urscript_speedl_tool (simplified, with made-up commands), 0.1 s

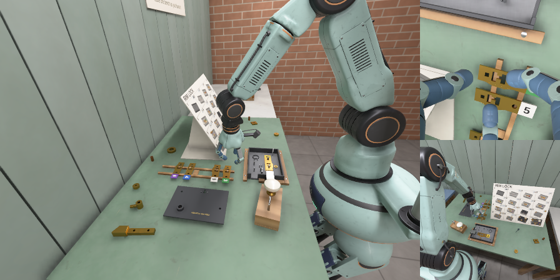R 66 435 627, 6 96 27, -51 26 -82, 41, tips 0 -29 147, 24 14 146, -25 15 147. Base. Camera 524, -3 49 87, 100 6 0

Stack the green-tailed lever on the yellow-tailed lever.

speedl(in_tool([-0.045, 0.056, 0.060, 0.21, -0.01, -0.91]), a=5)
rq_move(181)
set_thumb([0.000, 0.000, 0.000])
set_index([0.000, 0.000, 0.000])
set_middle([0.000, 0.000, 0.000])
set_base([0.000, 0.000, 0.00])
